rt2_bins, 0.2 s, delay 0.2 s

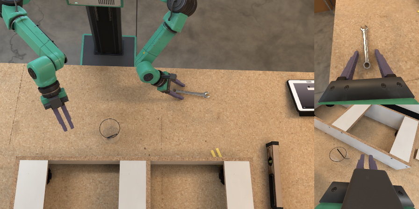R 707 -55 205, 65 30 -69, 42 -91 0, 13. L 491 394 15, 9 74 -67, 99 -12 -1, 50. Camera 968 169 1281, -31 9 -95, 1 100 9

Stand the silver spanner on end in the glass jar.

0 128 128 128 128 128 128 213 128 127 128 128 126 128 222
